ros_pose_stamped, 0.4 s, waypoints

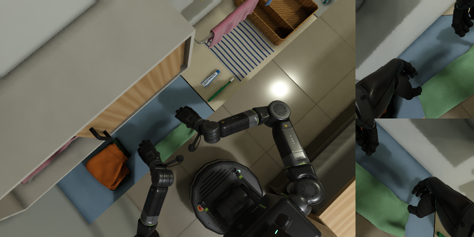R 583 -84 56, 13 2 -99, 98 15 13, 33, tips 15 23 125, 21 71 125, 4 71 125, -13 72 121, -28 74 109. L 583 120 55, 14 -1 -99, -98 13 -14, 34, tips 15 -22 124, 21 -71 125, 4 -71 125, -13 -71 122, -27 -73 110. Base. Camera 507 26 1179, 9 -8 -99, -67 -74 0
right_pose: {position: {x: 0.5828, y: -0.0835, z: 0.0556}, orientation: {x: 0.650, y: 0.757, z: 0.051, w: 0.044}}
right_gripper: {position: 0.0332}
right_thumb: {thumb_x: 0.0146, thumb_y: 0.0228, thumb_z: 0.1246}
right_index: {index_x: 0.0212, index_y: 0.0710, index_z: 0.1253}
right_middle: {middle_x: 0.0040, middle_y: 0.0712, middle_z: 0.1254}
right_ring: {ring_x: -0.0128, ring_y: 0.0718, ring_z: 0.1214}
right_little: {little_x: -0.0280, little_y: 0.0735, little_z: 0.1094}
left_pose: {position: {x: 0.5829, y: 0.1196, z: 0.0554}, orientation: {x: -0.658, y: 0.750, z: -0.050, w: 0.047}}
left_gripper: {position: 0.0340}
left_thumb: {thumb_x: 0.0146, thumb_y: -0.0222, thumb_z: 0.1242}
left_index: {index_x: 0.0210, index_y: -0.0712, index_z: 0.1253}
left_middle: {middle_x: 0.0038, middle_y: -0.0710, middle_z: 0.1253}
left_ring: {ring_x: -0.0129, ring_y: -0.0714, ring_z: 0.1215}
left_little: {little_x: -0.0274, little_y: -0.0733, little_z: 0.1095}
base: {forward: 0.0000, left: 0.0000, turn_left: 0.000}

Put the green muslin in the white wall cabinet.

right_pose: {position: {x: 0.5707, y: -0.0771, z: 0.0593}, orientation: {x: 0.641, y: 0.760, z: 0.082, w: 0.068}}
right_gripper: {position: 0.0351}
right_thumb: {thumb_x: 0.0146, thumb_y: 0.0213, thumb_z: 0.1245}
right_index: {index_x: 0.0212, index_y: 0.0720, index_z: 0.1253}
right_middle: {middle_x: 0.0040, middle_y: 0.0722, middle_z: 0.1255}
right_ring: {ring_x: -0.0128, ring_y: 0.0723, ring_z: 0.1214}
right_little: {little_x: -0.0280, little_y: 0.0751, little_z: 0.1094}
left_pose: {position: {x: 0.5718, y: 0.1171, z: 0.0587}, orientation: {x: -0.646, y: 0.756, z: -0.079, w: 0.070}}
left_gripper: {position: 0.0352}
left_thumb: {thumb_x: 0.0147, thumb_y: -0.0215, thumb_z: 0.1242}
left_index: {index_x: 0.0210, index_y: -0.0722, index_z: 0.1253}
left_middle: {middle_x: 0.0038, middle_y: -0.0727, middle_z: 0.1253}
left_ring: {ring_x: -0.0129, ring_y: -0.0730, ring_z: 0.1216}
left_little: {little_x: -0.0274, little_y: -0.0749, little_z: 0.1095}
base: {forward: 0.0000, left: 0.0002, turn_left: 0.000}
